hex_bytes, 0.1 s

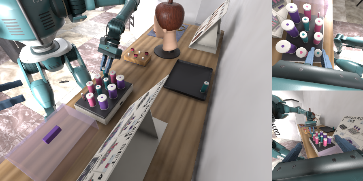R -383 335 315, 79 9 60, 60 -21 -77, 110. L -157 439 555, -33 82 -47, -81 0 58, 22. Base. Camera 550, 0 73 69, 100 0 0

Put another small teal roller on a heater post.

8008008008008008000007F1800815800800800B0B800800800
